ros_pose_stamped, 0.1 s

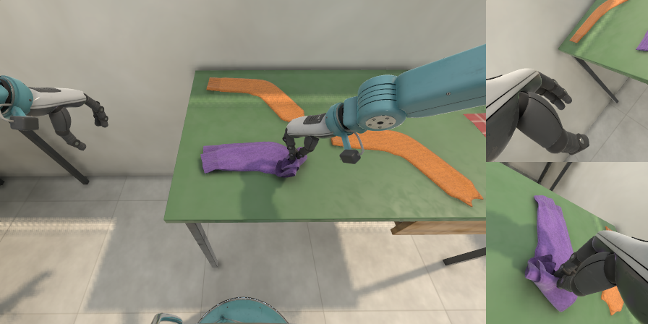R 497 -133 860, -1 -2 -100, 59 81 -2, 0, tips 13 43 124, 23 51 126, 4 54 123. L 502 340 933, 0 0 -100, -97 25 0, 56, tips 15 -11 124, 21 -82 125, 4 -82 125. Base. Head 0 54. Camera 167 1 1287, 58 0 -81, 0 -100 0
right_pose: {position: {x: 0.4969, y: -0.1326, z: 0.8605}, orientation: {x: 0.311, y: 0.950, z: -0.008, w: 0.000}}
right_gripper: {position: 0.0000}
right_thumb: {thumb_x: 0.0127, thumb_y: 0.0433, thumb_z: 0.1239}
right_index: {index_x: 0.0225, index_y: 0.0513, index_z: 0.1260}
right_middle: {middle_x: 0.0045, middle_y: 0.0538, middle_z: 0.1233}
left_pose: {position: {x: 0.5019, y: 0.3400, z: 0.9334}, orientation: {x: 0.614, y: -0.789, z: 0.000, w: 0.001}}
left_gripper: {position: 0.0557}
left_thumb: {thumb_x: 0.0153, thumb_y: -0.0112, thumb_z: 0.1241}
left_index: {index_x: 0.0211, index_y: -0.0820, index_z: 0.1253}
left_middle: {middle_x: 0.0040, middle_y: -0.0818, middle_z: 0.1251}
base: {forward: 0.0000, left: 0.0000, turn_left: 0.000}
head: {pan: 0.000, tilt: 0.948}

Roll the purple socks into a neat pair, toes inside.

right_pose: {position: {x: 0.5081, y: -0.1170, z: 0.8636}, orientation: {x: 0.285, y: 0.957, z: -0.054, w: -0.012}}
right_thumb: {thumb_x: 0.0180, thumb_y: 0.0686, thumb_z: 0.1116}
right_index: {index_x: 0.0185, index_y: 0.0304, index_z: 0.1166}
right_middle: {middle_x: 0.0049, middle_y: 0.0503, middle_z: 0.1214}
left_pose: {position: {x: 0.5018, y: 0.3393, z: 0.9331}, orientation: {x: 0.614, y: -0.789, z: 0.000, w: 0.001}}
left_gripper: {position: 0.0559}
left_thumb: {thumb_x: 0.0154, thumb_y: -0.0109, thumb_z: 0.1242}
left_index: {index_x: 0.0204, index_y: -0.0824, index_z: 0.1251}
left_middle: {middle_x: 0.0040, middle_y: -0.0820, middle_z: 0.1250}
